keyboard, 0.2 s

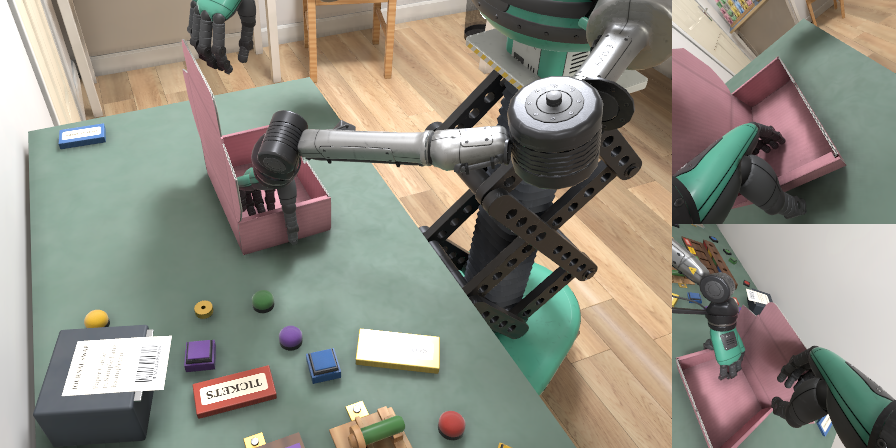R -157 441 854, 0 100 0, -62 0 -79, 22, tips 15 30 124, 21 67 125, 4 66 125, -12 67 121, -28 69 109. L -92 655 720, 7 99 -11, 48 -13 -87, 84, tips 15 3 124, 21 -96 125, 4 -96 125, -13 -97 122, -27 -97 106. Base. Camera 1482, 0 68 74, 100 0 0

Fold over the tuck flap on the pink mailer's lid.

R> a8 r23 s12 e8 thumb 0 -2 0 index 0 -1 0 little 0 -1 1 L> d1 f7
